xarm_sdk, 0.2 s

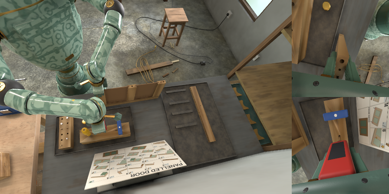R 607 -190 243, -1 0 -100, 79 -61 -1, 42. L 465 -66 206, -4 -5 -100, -79 61 0, 19. Base. Camera 823 -255 961, -18 40 -90, 79 61 11
right.set_servo_cartesian([607.1, -190.0, 243.0, -179.6, 0.6, 52.6])
right.set_gripper_position(323)
left.set_servo_cartesian([465.5, -65.7, 206.3, 179.9, -4.0, -127.8])
left.set_gripper_position(149)
base.move(0.0, 0.0, 0.0)

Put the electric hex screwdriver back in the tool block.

right.set_servo_cartesian([607.0, -189.9, 244.1, -179.6, 0.6, 52.6])
right.set_gripper_position(248)
left.set_servo_cartesian([461.4, -71.4, 194.7, 179.7, -3.0, -127.8])
left.set_gripper_position(3)
